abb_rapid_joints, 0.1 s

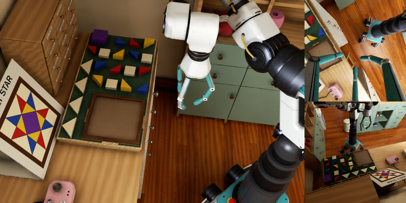R joints 11 114 11 134 -60 85 147, 283 -278 279, 1 1 -100, 23 97 2, 54, tips 0 -52 200, 21 13 199, -21 12 199. Torso joints 307. Base. Camera 855 156 1165, -43 -44 -79, -77 63 6
MoveAbsJ [11.3,114.4,10.9,134.5,-59.9,85.1,147.4], vmax, fine, tool0;
g_MoveTo 54.1;
Set_thumb [0.0,-51.5,199.5];
Set_index [21.0,12.7,199.3];
Set_middle [-21.0,12.2,199.3];
Set_torso [307.0];
Set_base [0.0,0.0,0.0];

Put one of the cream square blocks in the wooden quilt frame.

MoveAbsJ [24.3,104.7,-0.5,135.3,-66.1,94.1,149.5], vmax, fine, tool0;
g_MoveTo 54.3;
Set_thumb [0.0,-51.6,199.5];
Set_index [21.8,12.9,200.1];
Set_middle [-21.8,12.7,200.1];
Set_torso [308.1];
Set_base [0.0,0.4,0.0];
